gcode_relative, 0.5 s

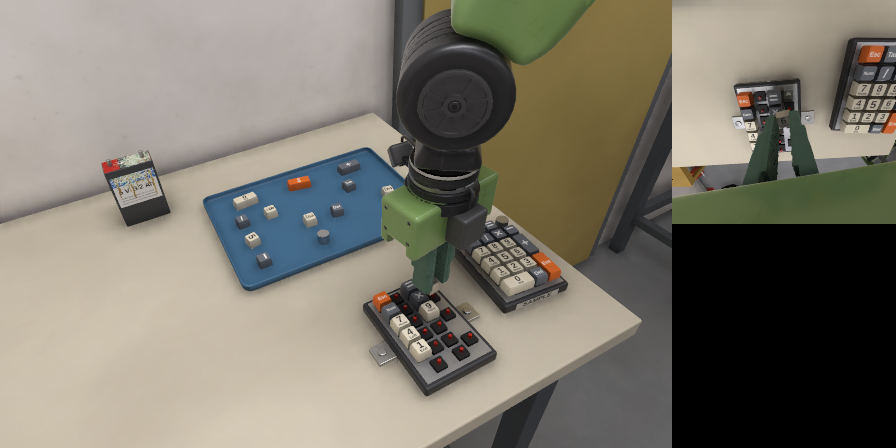R 675 59 47, 0 0 -100, -60 -80 0, 15. Base. Camera 655 434 452, 24 -72 -65, -96 -28 -5

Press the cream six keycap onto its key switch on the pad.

G91 G1 X-13.7 Y27.6 Z-6.1 A-0.2 B-0.1 C-8.1 S0.0
